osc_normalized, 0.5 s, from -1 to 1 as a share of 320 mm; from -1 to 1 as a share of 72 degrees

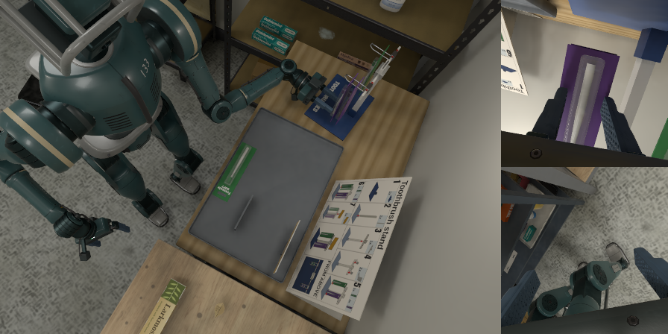R 165 -310 756, 26 19 -94, -45 -84 -30, 110. L 490 518 954, 100 2 -8, -2 100 1, 40. Base. Camera 596 -206 2002, -16 31 -94, 78 62 7

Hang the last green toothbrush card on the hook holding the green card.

[0.036, 0.049, 0.033, 0.000, 0.000, 0.000, -0.31, -0.062, -0.003, -0.004, 0.000, 0.010, -0.003, 0.27, 0.000, 0.000, 0.000]
